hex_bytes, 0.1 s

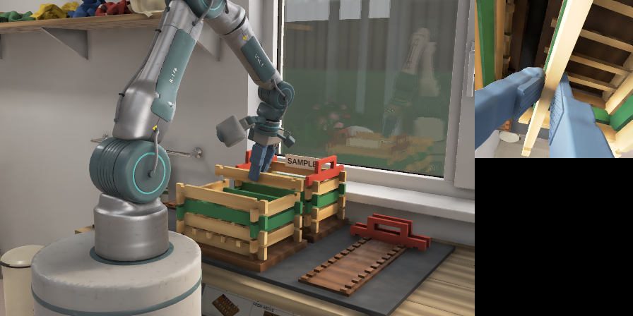R 52 325 1450, -21 96 16, -61 0 -79, 11. Base. Camera 526, 0 18 98, 100 -1 0

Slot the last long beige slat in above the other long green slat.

8087FB81C7F480C803FFC800800800
